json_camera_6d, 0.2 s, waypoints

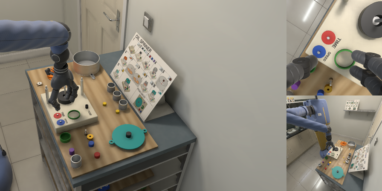R -365 29 1425, -11 75 65, 51 -52 68, 58, tips 0 -41 177, 15 40 178, -15 40 178. Base. Camera 1141, 11 -75 -65
{"arm": {"position": [-0.365, 0.029, 1.425], "rotation": [-0.854, -0.405, 0.327, 0.510, -0.523, 0.683], "gripper": 0.058, "thumb": [0.000, -0.041, 0.177], "index": [0.015, 0.040, 0.178], "middle": [-0.015, 0.040, 0.178]}, "base": [0.000, 0.000, 0.000]}

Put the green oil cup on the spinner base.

{"arm": {"position": [-0.359, 0.083, 1.406], "rotation": [-0.759, -0.482, 0.439, 0.643, -0.445, 0.623], "gripper": 0.059, "thumb": [0.000, -0.041, 0.177], "index": [0.015, 0.040, 0.178], "middle": [-0.015, 0.040, 0.179]}, "base": [0.000, 0.000, 0.000]}
